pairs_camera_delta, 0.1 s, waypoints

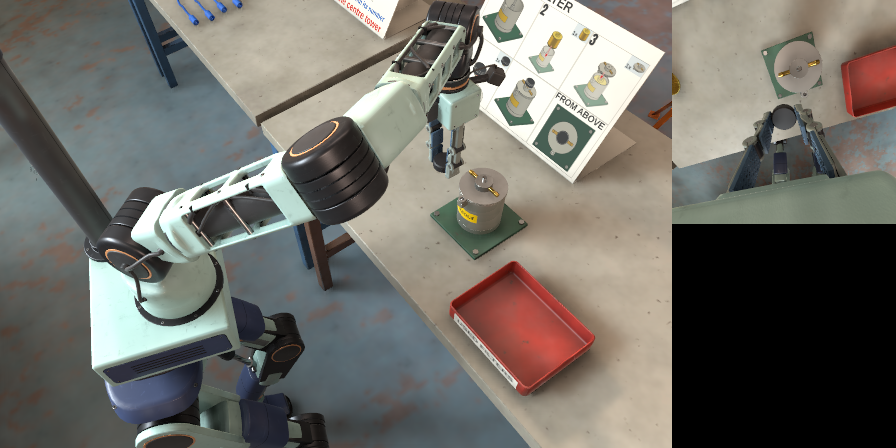R 198 -119 1070, 11 59 80, 50 66 -56, 38. Base. Camera 995, -10 -59 -80

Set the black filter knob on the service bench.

position x=-58 y=+25 z=+41 rotation rx=+1.2 ry=+7.7 rz=+11.2 grip=-38 | base forward=+0 left=+0 turn_left=+0.0
